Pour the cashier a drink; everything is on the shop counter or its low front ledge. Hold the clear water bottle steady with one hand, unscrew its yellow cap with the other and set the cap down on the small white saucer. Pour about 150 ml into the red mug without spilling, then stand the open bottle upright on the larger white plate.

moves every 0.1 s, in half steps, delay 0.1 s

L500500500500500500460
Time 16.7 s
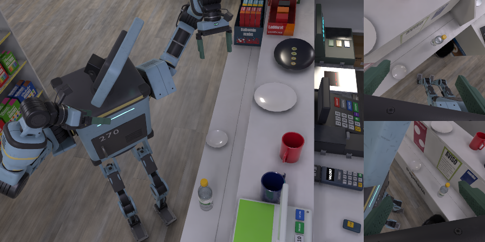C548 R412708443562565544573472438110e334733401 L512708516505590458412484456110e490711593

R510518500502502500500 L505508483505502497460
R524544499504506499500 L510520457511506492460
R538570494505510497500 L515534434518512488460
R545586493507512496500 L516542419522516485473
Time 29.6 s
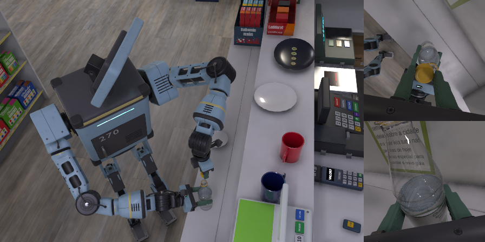C548 R497847444591530528529500404072e372814423 L494808452501600500533499406030e520731524

R500502500500500500531 L518522600502540500500e530530596
L518528598502540500500e524534597
L515534597502538500500e519542596
L515536597500538500500
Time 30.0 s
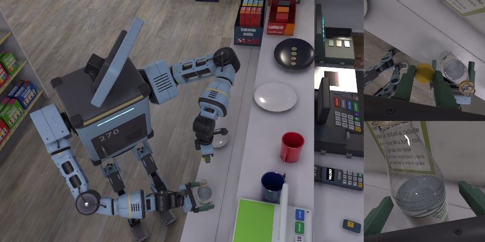C548 R497848444591530528529500404110e372815423 L498813473501600500504500400030e526738545

L517538596500538500500
R498498498 L517538596502538500500
R480492492 L517536596502538500500
R458486486 L517536594502538500500
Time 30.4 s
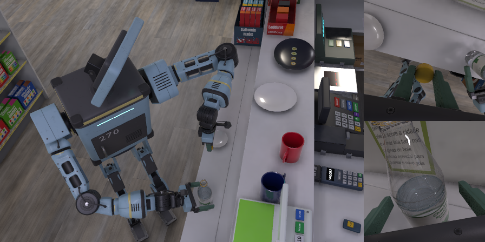C548 R497847444591530528529500404110e370814421 L502821494500600500476500403030e525753570

R439482482e440494463 L515538595502538500500
R427478480500500502500e425504472 L515540595502540500500
R420476477499502506500e414510481 L517546593500538500500
R418470476498506511500 L517550586500538500500e412582591
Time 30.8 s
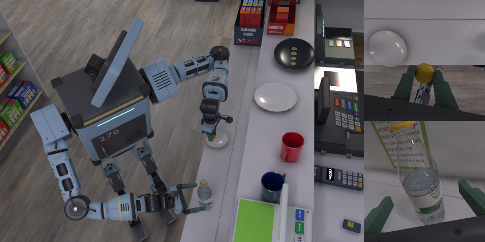C548 R483843439591532527529500404110e355814415 L505829515500600500449500414030e511778595

R415472474497508517500 L514560581502538500500e415552576
R414470470496510519500 L515568573502538498500e419536565
R419470473496510519500 L512574561502536498500
R426472478498510519500 L510574549502532500500
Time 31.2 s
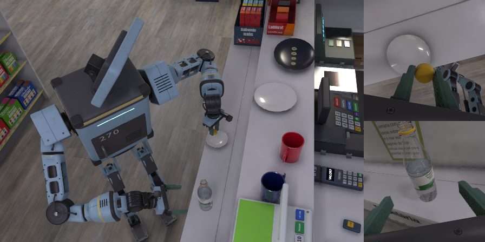C548 R465837433588543520522500402110e338814413 L508843531500600500428500431030e495786608

R435476481497508517500 L507568533500528500500
R445482482496506513500 L504558522500524500500
R467490488498504509500 L502536512500514500500
R489496496
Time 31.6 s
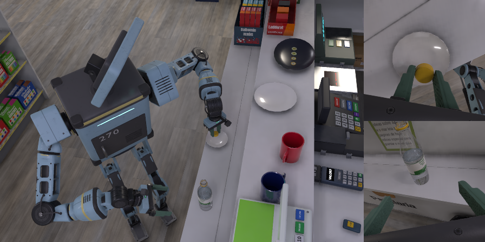C548 R452832429584553513516500401110e329810411 L510856538500600501415500447030e491787611

hold
hold
hold
L504514499
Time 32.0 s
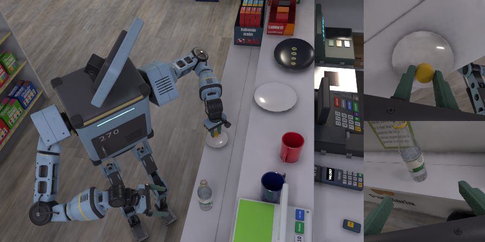C548 R452832429583553513516500401110e330810411 L510857538500600500415500447030e491787611

L506530499
R500500500 L506534499
L506528499e511500492
L504524499e511496494
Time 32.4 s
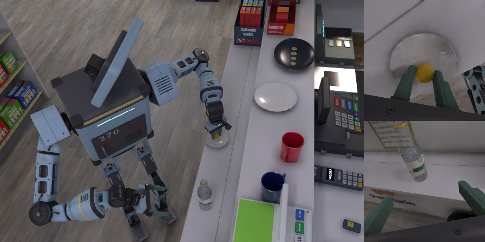C548 R452832429583553513516500401110e330810411 L511863538500600500415500447030e493787610

L500520500500502498513
hold
L500502500500500500500
hold
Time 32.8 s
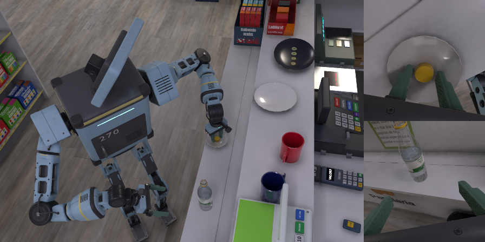C548 R452832429584553513516500401110e330810411 L511866538501600500415501448043e493787609

hold
hold
L500474498494502501500
L499448494488506502500
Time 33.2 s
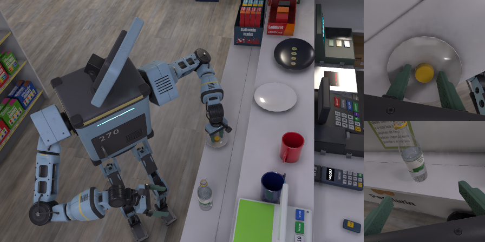C548 R452832429583553513516500401110e330810411 L511864538500600499415499448043e492787610

L495436485480512504500
L494436471472518504540
L492448453470520504540
L489462435468520504540
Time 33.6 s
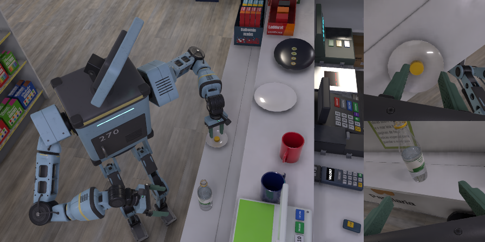C548 R451832429584553513516500401110e329810411 L510851532496598481409489459063e486788614

L487472423468518502540
L486478421467518500532
L485480424467518498500
L485482424467518498500e517512484
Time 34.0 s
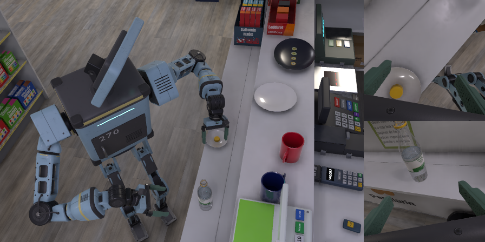C548 R451832429583553513516500401110e330810411 L507846515491591459405480476110e488791611

L486480421467518498500
L487480423467516498500
L487478423465514497500
L485478424464514495500
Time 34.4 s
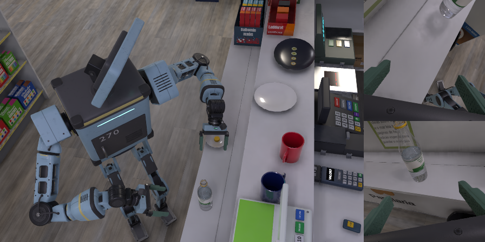C548 R452832429584553513516500401110e330811411 L504841498487578440403478493110e493795606

L487478423466514493500
L487478423466514493500
L485482424466514493500
L485486424466512493500
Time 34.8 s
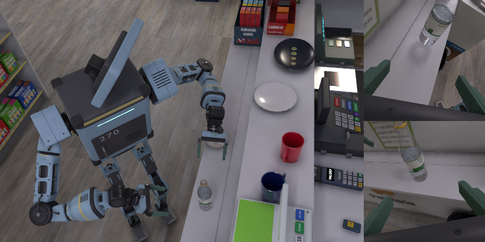C548 R452832429583553513516500401110e330811411 L501837482483562423402484509110e497800600

L485492426466510493500
L483496426465510491500
L484500430465508491500
L487504435470506492500
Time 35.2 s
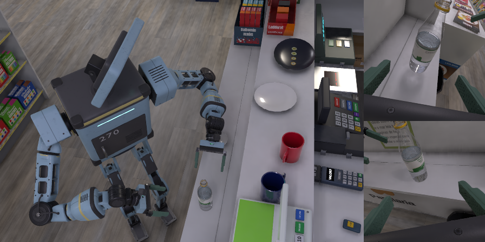C548 R452832429583553513516500401110e330811411 L498836466480542411402494519110e498810591

L486510442476504495500
L488512449483504495500
L492508471
hold
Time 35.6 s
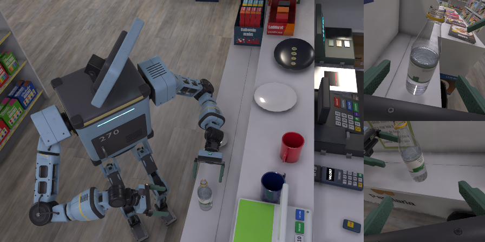C548 R452832429583553513516500401110e330811411 L496838456479531407402500522110e495819583

L500500500
hold
L499502496
L494514473
L489528447500500498495
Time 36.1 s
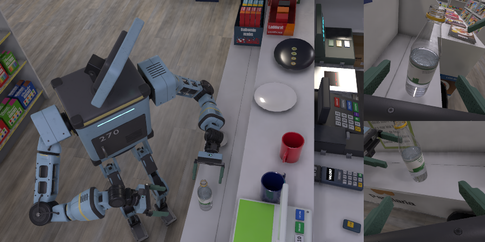C548 R451832429584553513516500401110e330811411 L495838455479531407402500522110e495821580

L487532435
L486530440500500500495
L488524451500500500495
L492520463
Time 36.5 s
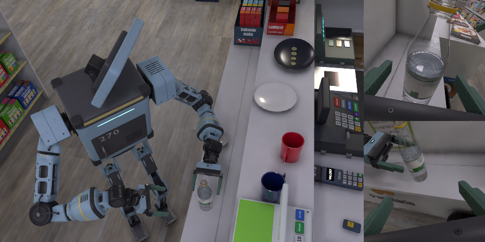C548 R452832429583553513516500401110e330811411 L493845442479531407402500522099e492829568

L496512478500500500495
hold
L500500500500500500495
hold
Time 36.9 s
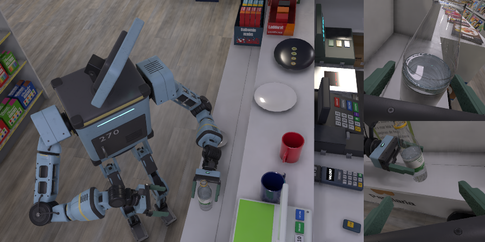C548 R451832429584553513516500401110e330811411 L492847438479531407402501522090e492830565

L500500500500500500495
hold
L500500500500500500495
hold
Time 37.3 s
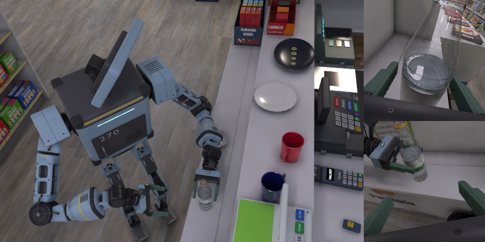C548 R451832429584553513516500401110e330811411 L492847438479531407402501522080e492830565

L500500500500500500495
hold
L500500500500500500495
hold
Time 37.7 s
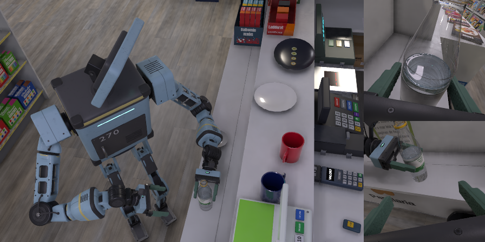C548 R451832429584553513516500401110e330811411 L492847438479531407402501522070e492830565

L500500500500500500495
hold
L500500500500500500495
hold
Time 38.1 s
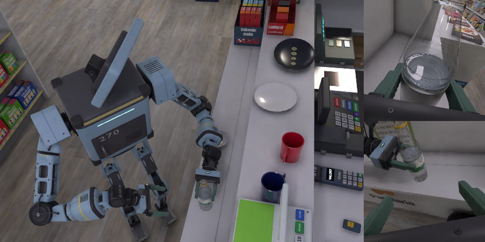C548 R451832429584553513516500401110e330811411 L492847438479531407402501522061e492830565

L500500500500500500495
hold
L500500500500500500495
hold
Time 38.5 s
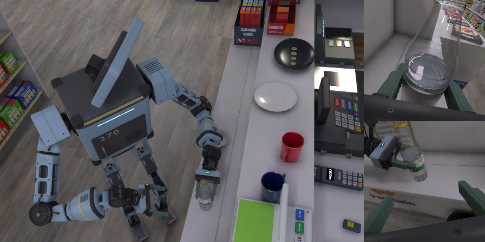C548 R451832429584553513516500401110e330811411 L492847438479531407402500522058e492830565

L500500500500500500495
L500498500
L500484500500500500505
L500468500
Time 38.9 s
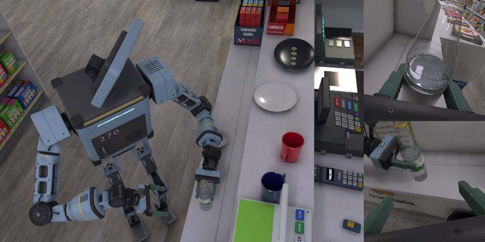C548 R452832429584553513516500401110e330811411 L492847438479531407402500522056e492830565

L500460500
L500466500
L500478500
hold
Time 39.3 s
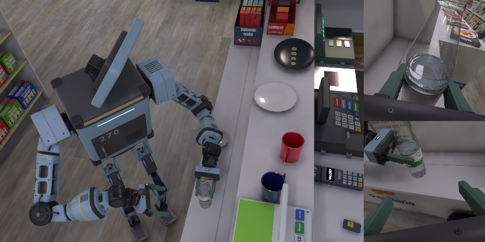C548 R452832429584553513516500401110e330811411 L492840438479531407402500522056e493829565

hold
hold
L501470494
L501438485
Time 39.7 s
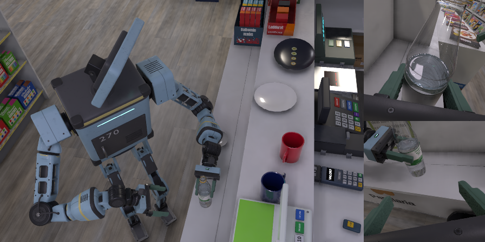C548 R452832429584553513516500401110e330811411 L492839438479531407402500522056e493829564

L502414479
L502404479
L502396479
L504394481
